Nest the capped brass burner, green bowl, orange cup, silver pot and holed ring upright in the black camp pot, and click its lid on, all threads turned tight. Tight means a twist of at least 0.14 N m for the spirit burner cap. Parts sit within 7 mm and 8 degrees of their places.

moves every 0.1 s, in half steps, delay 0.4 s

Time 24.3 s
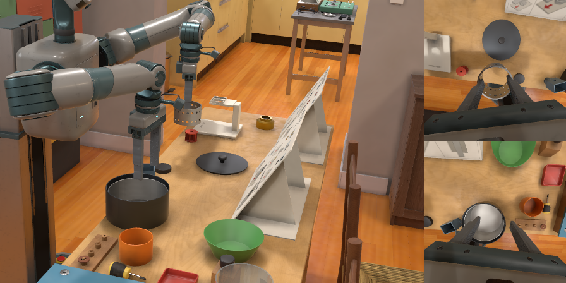C522 R465672608500600500465500406086e409600545 L488669731500600500501500400066e492601816

B499495500
B499496500
B499496500
hold
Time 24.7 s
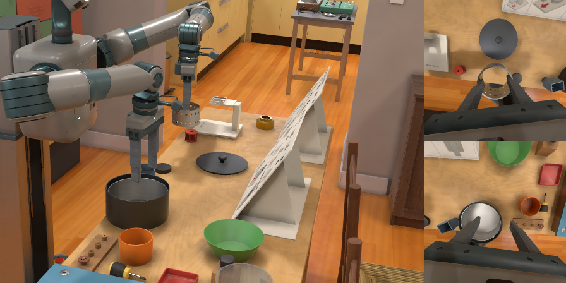C522 R464672605500600500465500406086e408600542 L487669728500600500501500400066e491601813

B500498500
hold
B500496500
B498488499
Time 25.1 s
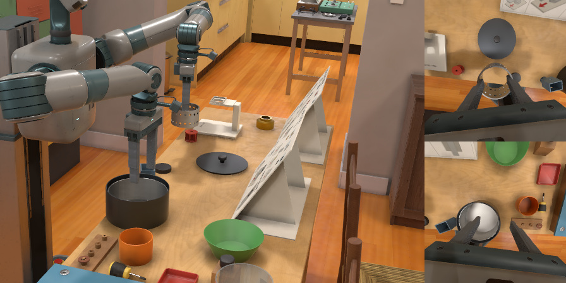C522 R463672604500600500465500406086e407600540 L486669726500600500501500400066e491601811

B495474499
B492460498
B490449497
B489442496
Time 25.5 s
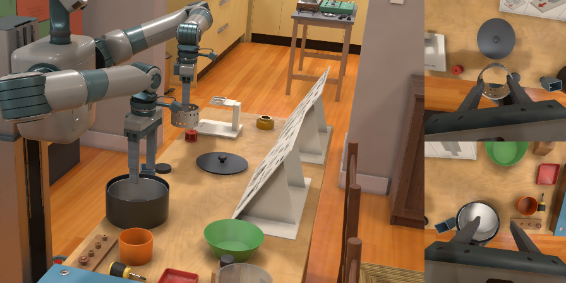C522 R463672603500600500465500406086e407600539 L486669725500600500501500400066e491601810

B489438497
B489437497
B489440497
B490446497
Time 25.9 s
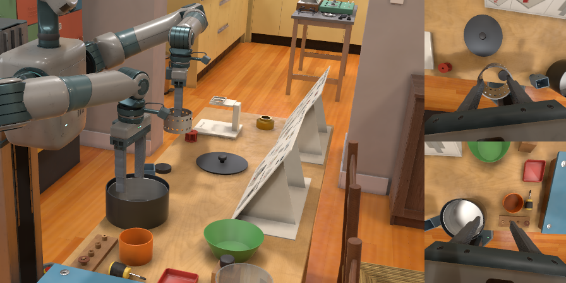C522 R456672585500600500464500407086e400600525 L480669708500600500500500400066e486600795

B492456497
B494468498
B496481499
hold
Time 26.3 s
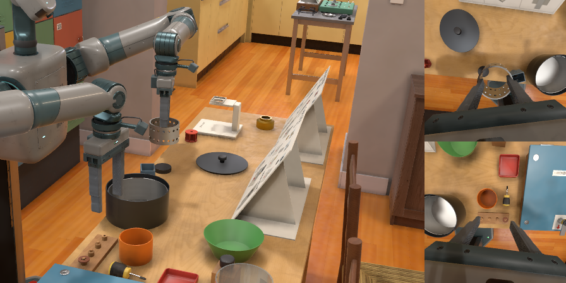C522 R445672560500600501464501407086e389600500 L470669682500600500499500400066e477601770

hold
hold
hold
hold
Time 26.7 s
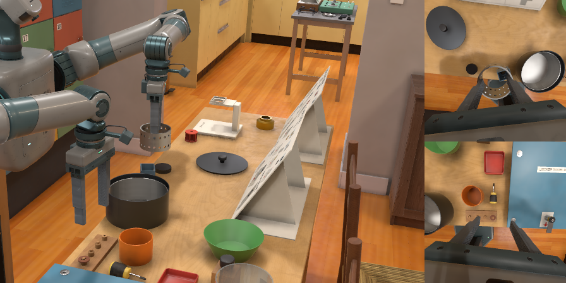C522 R440672548500600501463501407086e383600487 L466669670500600500499500400066e472601756

hold
hold
hold
R519500510
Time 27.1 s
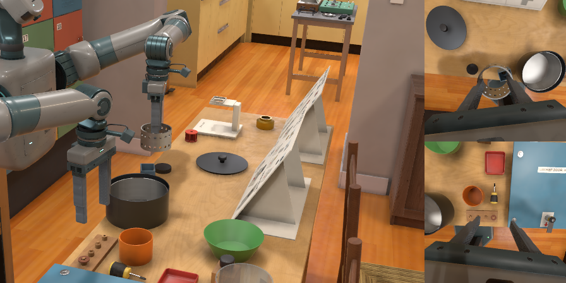C522 R440672549500600500463500407086e383600486 L466669671500600500499500400066e472601756

R543504517
R578508530
R605510541e607472547
R623512548e620472558
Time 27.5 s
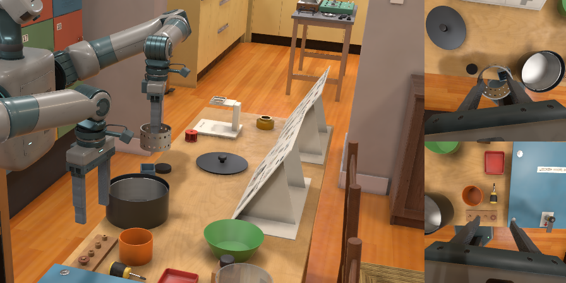C522 R440672549500600500463500407086e382600486 L466669671500600500499500400066e472600756

R628514550e619476564
R630514551e619486570
R631514549e615494571
R633514549e612500575
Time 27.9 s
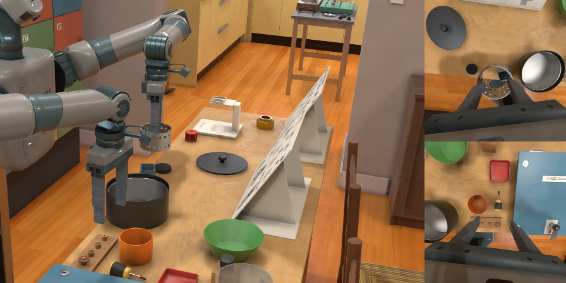C522 R453673553500600500463500407086e393597490 L466669671500600500499500400066e472600756

R633512549
R632514551
R632514551
R633516549
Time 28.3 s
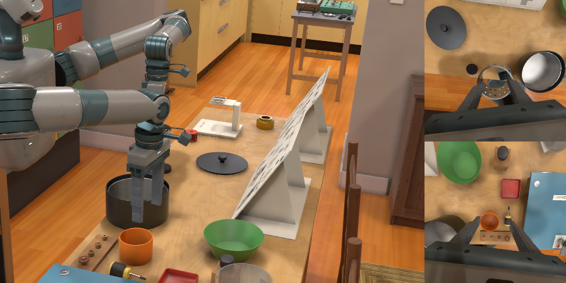C522 R473676561499600500463500407086e412594501 L466669671500600500499500400066e472601756

R633516549e599526598
R631524549
R625534546498500498500
R609552541
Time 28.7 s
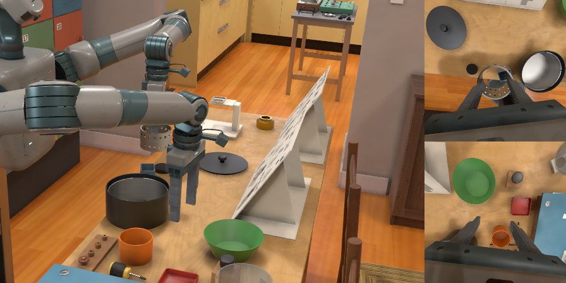C522 R495679569499600500463500407086e429595513 L466669671500600500499500400066e472600756

R590564531
R557554519
R529532508
hold
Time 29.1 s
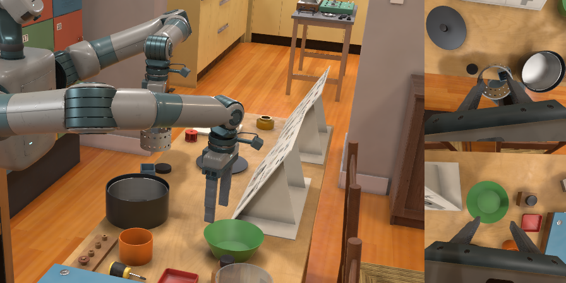C522 R515683576499600500463500407086e444600528 L466669671500600500499500400066e472600756

hold
hold
hold
hold
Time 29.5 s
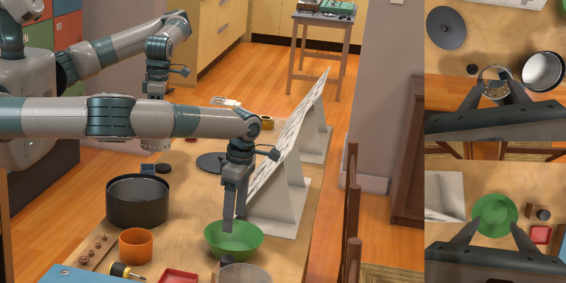C522 R525691580499600500463499407086e452608538 L466669671500600500499500400066e472600756

hold
R496496496
hold
hold
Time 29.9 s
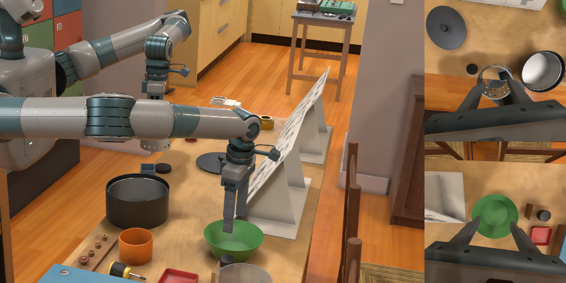C522 R525691580500600500463500407086e452608538 L466669671500600500499500400066e472600756

hold
hold
R498514500
R500534500
R500558500
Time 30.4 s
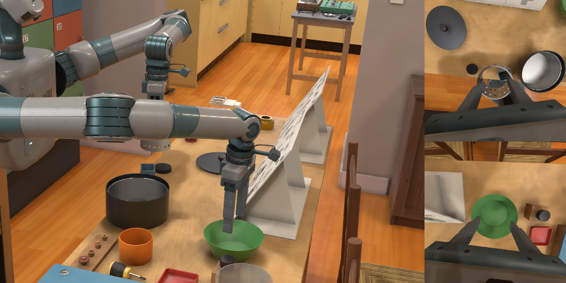C522 R525691579500600500463500407086e452608538 L466669671500600500499500400066e472600756

R502572500e511540509
R500568500500500498500
R498556500
R498532500
R498516498500500500526
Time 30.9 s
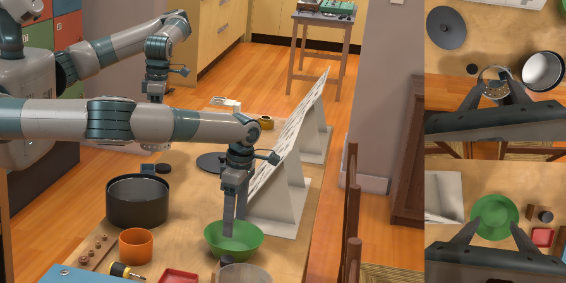C522 R525695579500600500463500407086e452610538 L466669671500600500499500400066e472600756

R498504498500498500500
R498500500500496500500
hold
hold
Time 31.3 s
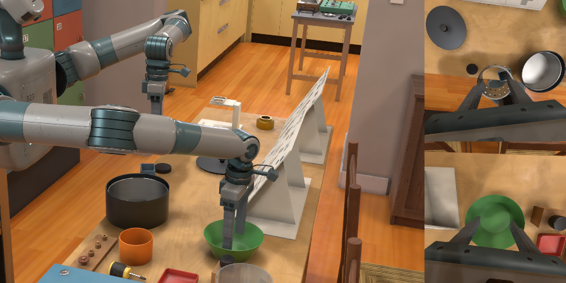C522 R526705579500600500463500407086e453615538 L466669671500600500499500400066e472600756

hold
hold
hold
R496476500
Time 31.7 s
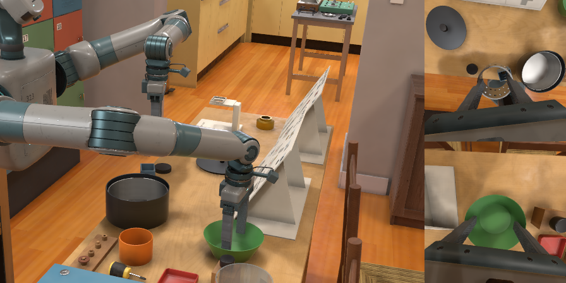C522 R526706579500600500464500407107e454616538 L466669671500600500499500400066e472600756

R496452500
R496414500
R492388501
R473376510
R450384522502498500500e473428486
R419408536
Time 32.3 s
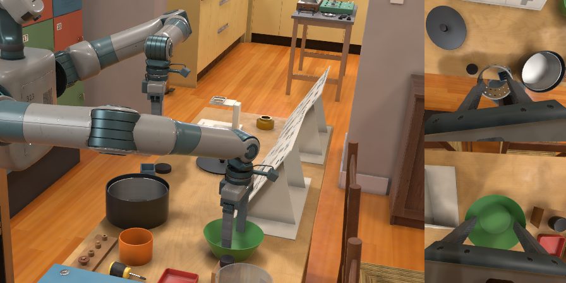C522 R526703579500600500465500406107e453614538 L466669671500600500499500400066e472600756

R398432546
R381456553
R373470556e464454475
R369480558
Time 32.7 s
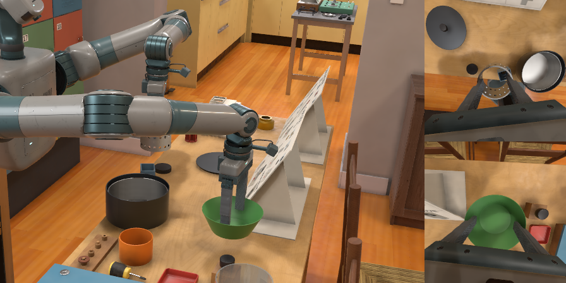C522 R523686580501600500465500406107e450604536 L466669671500600500499500400066e472600756

R369488560
R367494560
R369498562e484470499
R367500560e488468505
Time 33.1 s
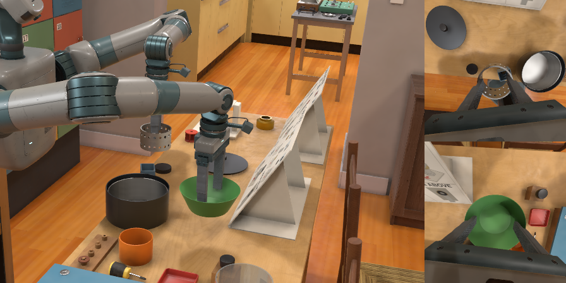C522 R506677588501600500465501406107e443595531 L466669671500600500499500400066e472600756

R369502560e491468511
R371502558e495470518
R381502555e498474522
R413502539
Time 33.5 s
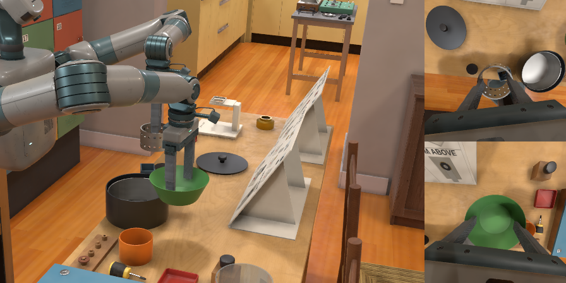C522 R486676598501600500465500406107e439589529 L466669671500600500499500400066e472601756

hold
R479500508
hold
hold
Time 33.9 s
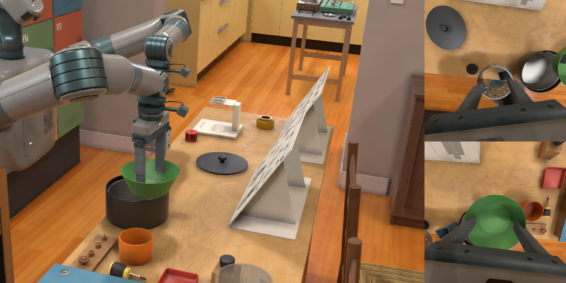C522 R466676607501600500465500406107e437583531 L466669671500600500499500400066e472601756

hold
hold
hold
R498498502
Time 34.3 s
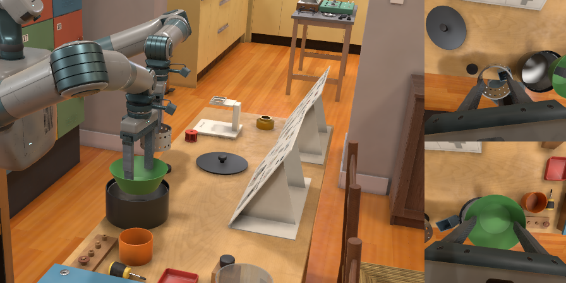C522 R460676610500600500465500406107e437581533 L466669671500600500499500400066e472601756

hold
hold
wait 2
R495502514
R492504529498500498500
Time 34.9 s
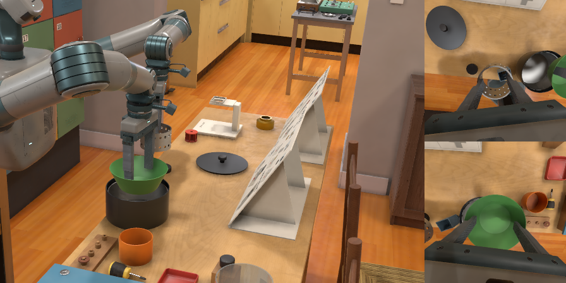C522 R460676610500600501465500406107e437581533 L466669671500600500499500400066e472601756

R490510551
R487516563
R489524559498500498500
R491532543e532508551
R494546524e527518534
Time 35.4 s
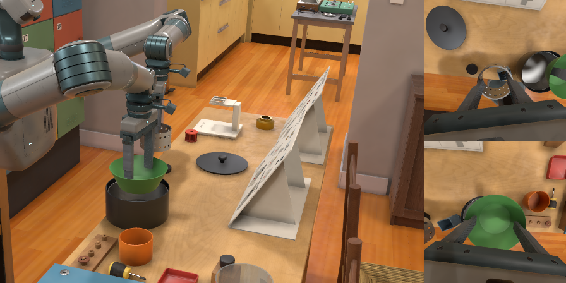C522 R460677613500600500465500406107e438581534 L466669671500600500499500400066e472601756

R495558510e526528522
R496572502
R498578500
R498582498
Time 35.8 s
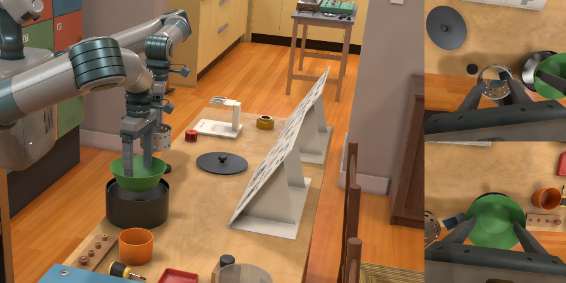C522 R458681622501600499465499406107e444581544 L466669671500600500499500400066e472600756

R498578500
R496564498e521540512
R496546500
R496526500
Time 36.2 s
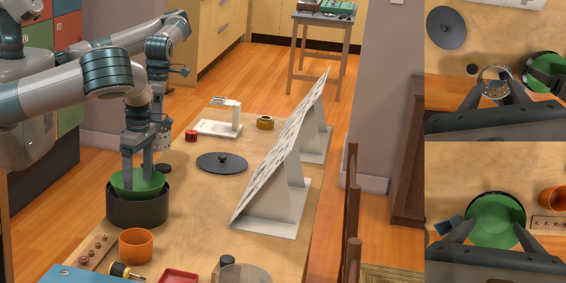C522 R458693623501600499465499406107e448586547 L466669671500600500499500400066e472600756

hold
R498502498
hold
hold
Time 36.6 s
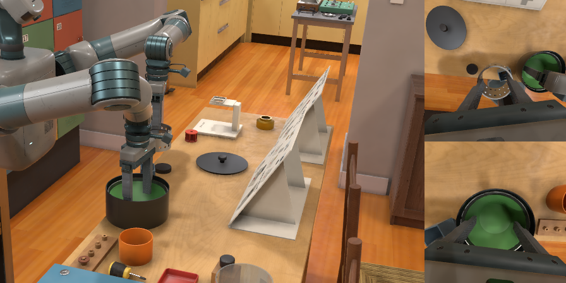C522 R458703623501600499465500406107e452593549 L466669671500600500499500400066e472600756

hold
hold
R500500498
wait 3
R498500498500500500490
R498500498500500500490
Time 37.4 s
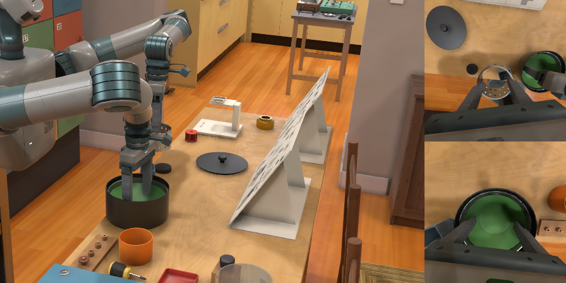C522 R458704623501600499465500406107e453594549 L466669671500600500499500400066e472600756

R498500498500500498490
R498498498500500498493
hold
hold
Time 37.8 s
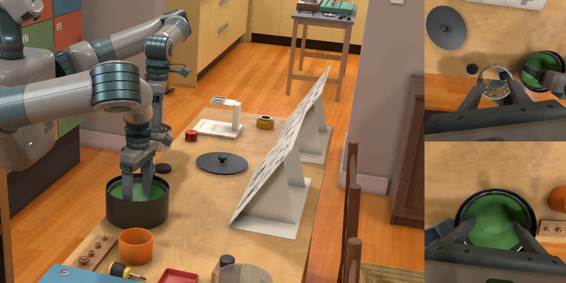C522 R458704622501600499465500406107e453594549 L466669671500600500499500400066e472601756

R498494500
R498476500
R498448500500500500496
R498410498
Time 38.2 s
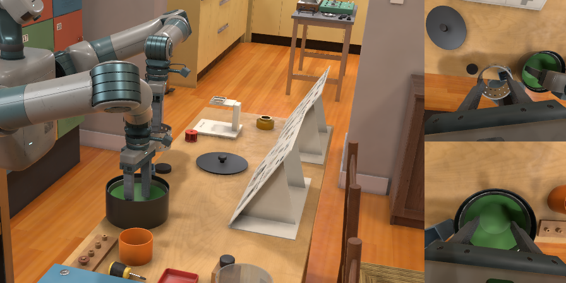C522 R458704622501600499465500406090e452594549 L466669671500600500499500400066e472601756

R499384492500500500488e458434475 L496498496
R507382466e446436452 L494500477
R517398437500500502492 L490500453
R528430402 L484502419
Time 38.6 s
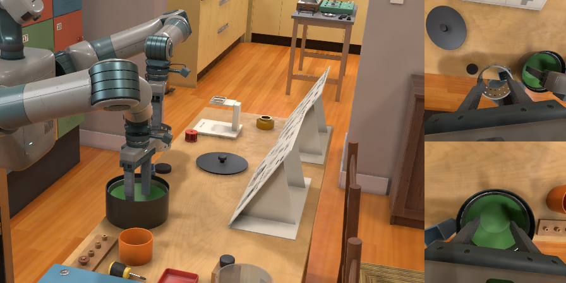C522 R458701622501600499465500406086e452593549 L466669671500600500499500400066e472600756

R536458374500500502491 L481504388
R541480361e435524386 L478506370e549480359
R544492355500500500492e434530390 L477508364e542480351
R544496355e434532400 L475508364e534482348
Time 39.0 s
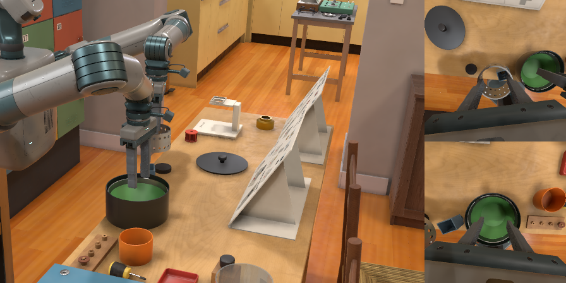C522 R459684619502600499465500406066e444583542 L465669669500600500499500400066e473600753

R542496355500500500492e433536406 L475508366e528490350
R544498355e436536417 L474512370e521498357
R544498355498500500493e440536427 L478516380e514504371
R543498359e445534437 L483520410
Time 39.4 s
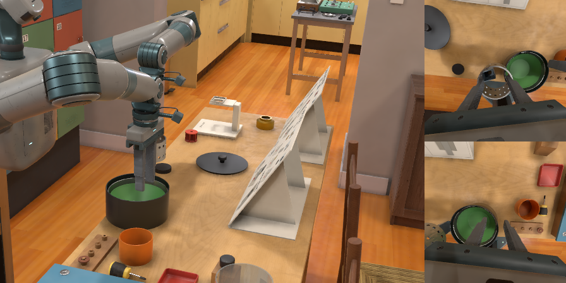C522 R466679598501600500465500406049e433585524 L463670650500600500499500400066e481597733

R538498373498500500500e452532448 L488520445
R525498410 L494514475
R514498453
hold
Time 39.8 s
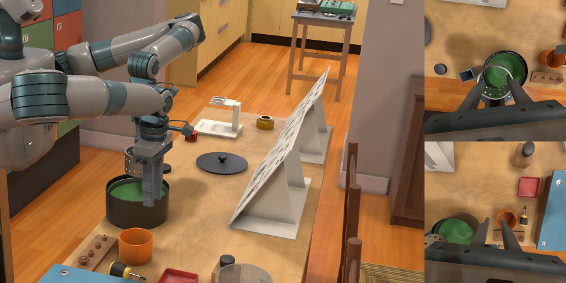C522 R473678575500600500465501406034e422590510 L459672629500600501499501400066e484595709

hold
L498498502500500500500
hold
hold
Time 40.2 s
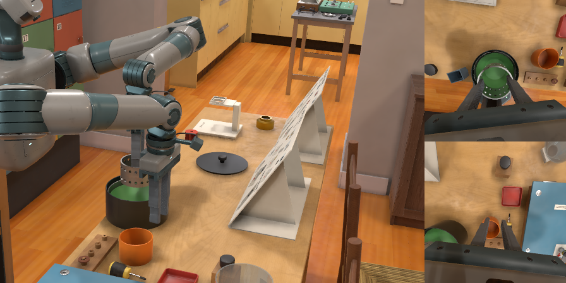C522 R478678558500600501466501406034e415595503 L458675622500600500499500400066e485596702

hold
R500496506
hold
hold
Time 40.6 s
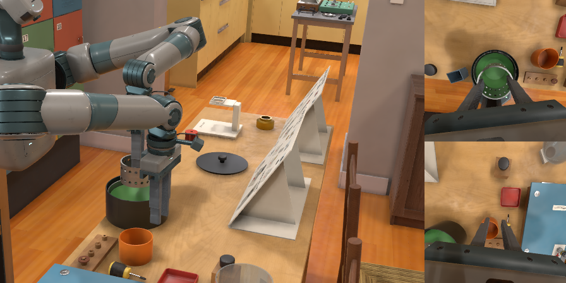C522 R478678558500600500465500406034e415595503 L458675622500600500499500400066e485596701

hold
hold
L498506504
L500514504
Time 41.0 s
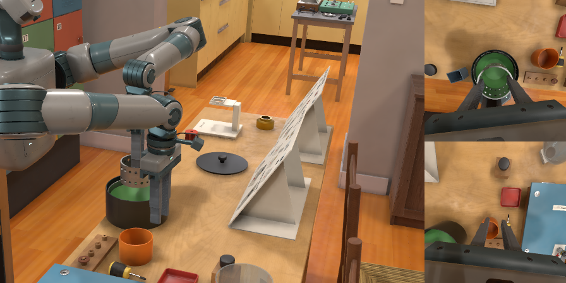C522 R479678558500600500465500406034e415594503 L458675622500600500499500400066e485596701

L500528504
L500538504
L500548504
L500558504
L500566504
L498570504
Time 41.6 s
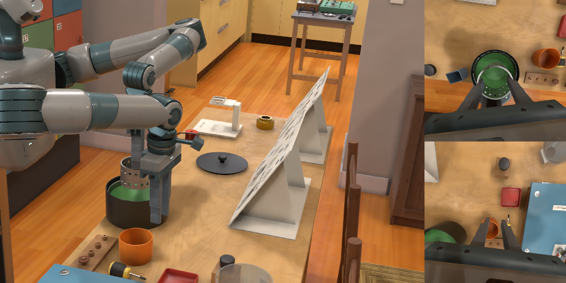C522 R479678558500600500465500406034e416594503 L458677622500600500499500400066e485598701

L498572504e511544491
L498568502
L498554502
L498540502
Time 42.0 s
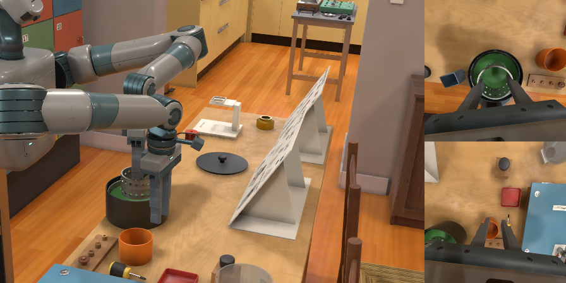C522 R479678558500600500465500406034e416594503 L458686622500600500499500400066e487604701

hold
hold
L500502502
hold
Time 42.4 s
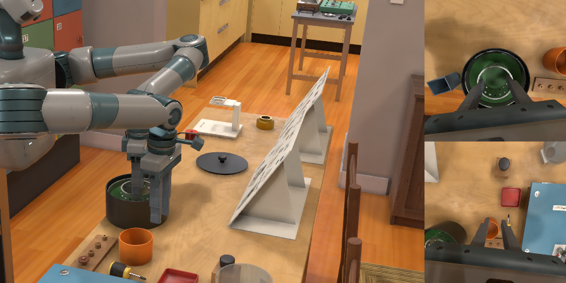C522 R479678558500600500465500406034e416594503 L458697622500600500499500400066e489610699

hold
hold
R483502513 L498498502500500500490
R464508523 L498494502500500500490
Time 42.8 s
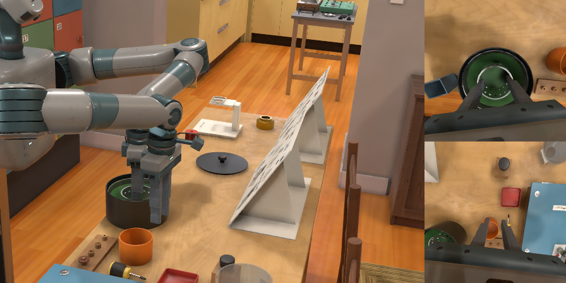C522 R479678558500600500465500406034e416594503 L458700622500600500499500400066e489612699

R441520537 L498476502500500500493
R424532546 L498450504500500500496
R424550548e502512496 L500416506
R434560543e512520501 L501392516500500500508
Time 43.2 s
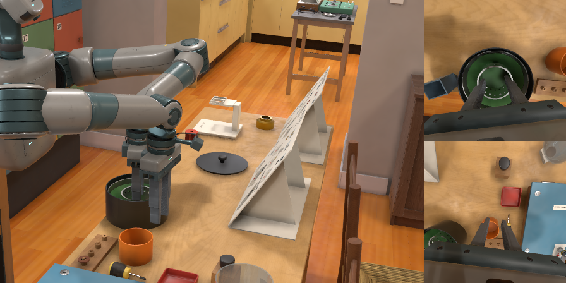C522 R478679559500600500465500406034e416594503 L458700622500600500499500400056e489612699

R456548529e512518501 L506396545
R477528516e508512501 L512416577500500500505
Re504506500 L517446610
L520470630500500500504
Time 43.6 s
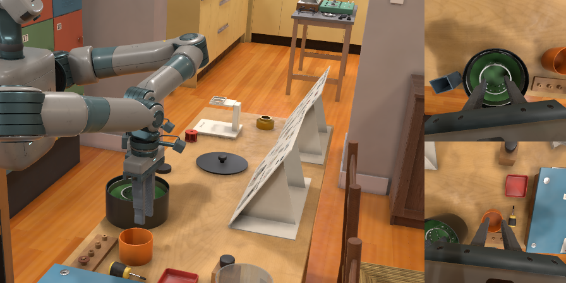C522 R467684565501600499465500406034e414595502 L458692623500600500499500400058e488609700

R498498504 L521486640e474506652
L523494644500500500505e465516660
L523498644e455520657
L523498644500500500504e445526656
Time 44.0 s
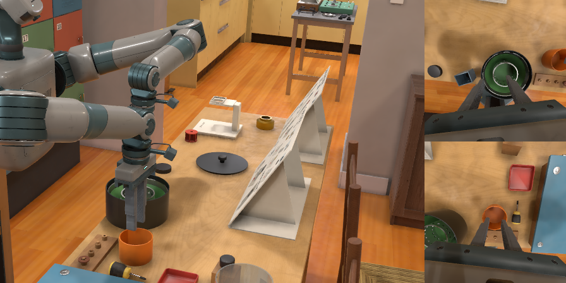C522 R463689568500600500465500406034e416597502 L460679634500600500499500400067e486600712

L523498642e436528651
L523500642502500500504e428530647
L523500638e421532640
L520500628
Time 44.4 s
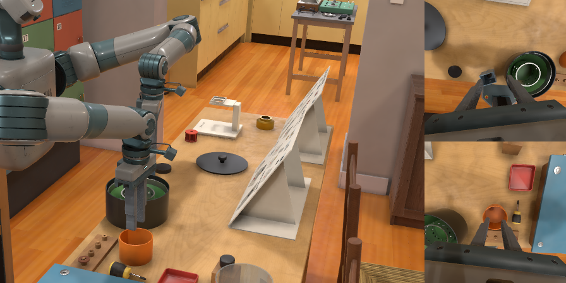C522 R463689568500600500465500406034e416597502 L465678657500600499499499400076e481602737

L513500591
L506498551
hold
hold
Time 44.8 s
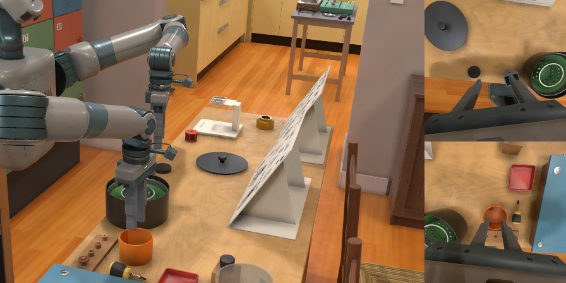C522 R463689568500600500465500406034e416597502 L469678679500600499499499400080e470606762

hold
hold
hold
hold
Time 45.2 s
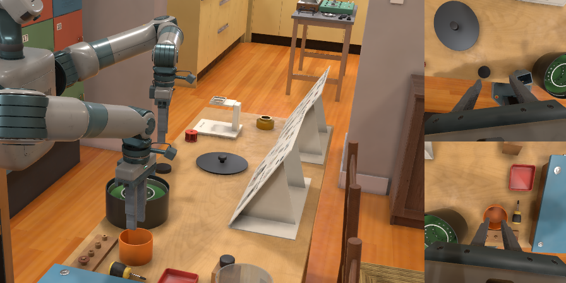C522 R463689568500600500465500406034e416597502 L470678688500600499499499400080e462609773

R496500498
hold
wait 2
R498498500
hold
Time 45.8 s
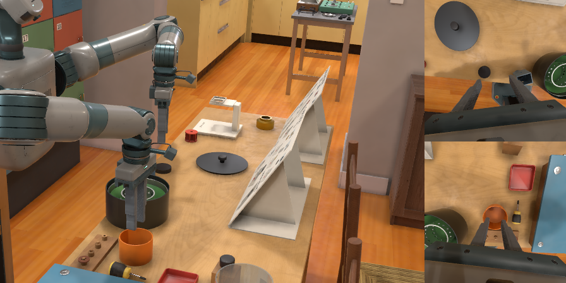C522 R463689568500600500465500406034e416597502 L470678688500600500499500400080e462609773

hold
R500514500
R502530500
R502554502
R502566502502500500500e524536504
R500564502e522530506
R498550500e518528505
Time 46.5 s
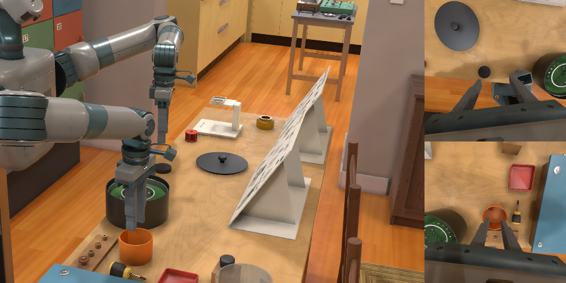C522 R463690568500600500465500406034e415597502 L470678688500600500499500400080e462609773

R498530500
R496514500500500500525
R498504500500498500500
R498500500500496500500
